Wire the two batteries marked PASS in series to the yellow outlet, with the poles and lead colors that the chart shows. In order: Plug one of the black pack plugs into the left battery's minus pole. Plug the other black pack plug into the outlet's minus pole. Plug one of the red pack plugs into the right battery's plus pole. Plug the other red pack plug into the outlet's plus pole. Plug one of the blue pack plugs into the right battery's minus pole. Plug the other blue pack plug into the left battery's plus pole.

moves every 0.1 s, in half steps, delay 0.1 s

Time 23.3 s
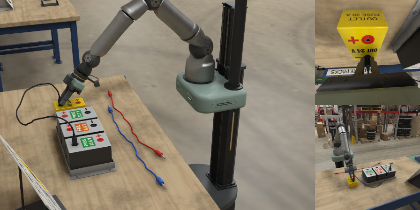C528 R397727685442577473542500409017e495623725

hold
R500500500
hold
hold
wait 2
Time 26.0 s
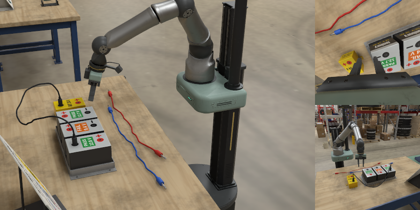C528 R438713664485599500496499400036e526625695

R604520422492540453500
R603526423489538453500e492524481
R600528424485538455500e494520485
R602530418482538455500e495516491
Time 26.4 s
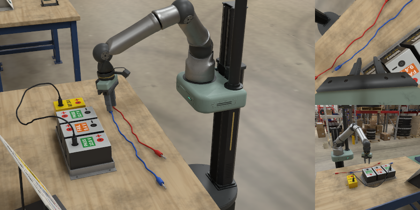C528 R461717648519598493467499406036e526629691

R596530418480538458500e495510493
R595532417476538460500e498506496
R593532416472538462500e500504497
R592532415470538463500e501504496
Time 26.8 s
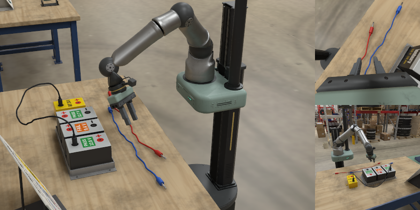C528 R482724630542585469441500419036e526631690

R580530423471534469500e501504496
R564528439476528476500
R544526458483520483500
R524522476489512491500
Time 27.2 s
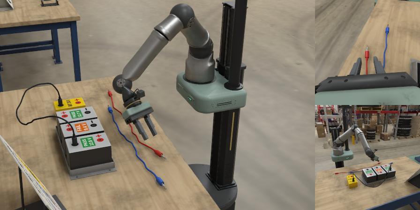C528 R498730615548568444424500435036e525632689

R510514488495506496500
R504506495
hold
hold
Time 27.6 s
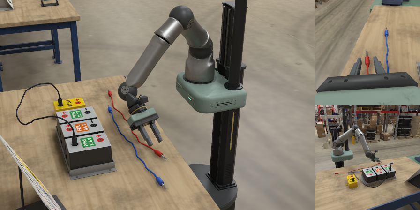C528 R500733613548565440422500438036e525633688

hold
R504510495500500500495
R510520490
R513530487
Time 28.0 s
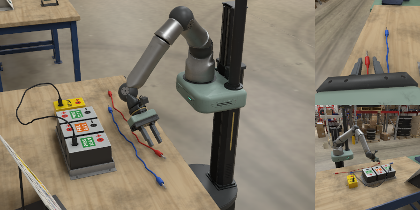C528 R501735612548565440422500438031e525635687

R512534489
R508528491
R505520494500502500500
R503512497
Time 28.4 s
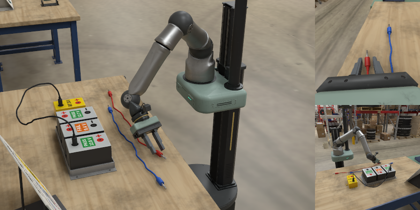C528 R503741610547565440421500438031e524638685

R501508498
hold
hold
R500500500498500499470
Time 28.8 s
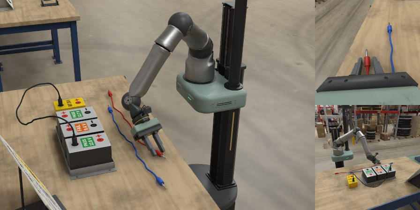C528 R503742609547565440421500438031e524639684

hold
R500500500500500500500
hold
hold
hold
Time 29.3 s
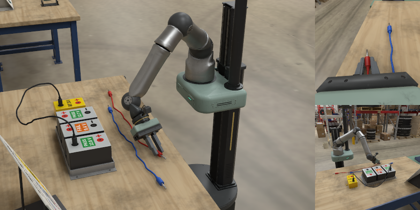C528 R503742609547564440421500438016e524639684

R499490502502500501500
R492476504503498503500e512486504
R477460510509496508500e517480508
R458450517517494514500e517474511
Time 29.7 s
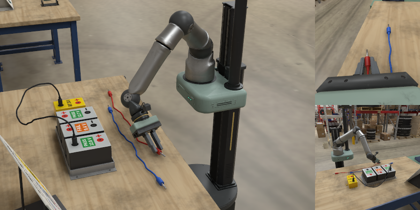C528 R501737610546567442422500437016e526636685

R433438529525490523500e517476511
R412432537533486529500e513486506
R398432541539484534500e507500498
R392434544540484537500e501510493
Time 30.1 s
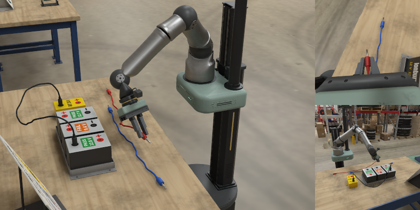C528 R483723618535587464429500430016e529633687

R388438546537484540500e494518488
R384442545537484543500
R381446546539484544500
R377452545538482546500
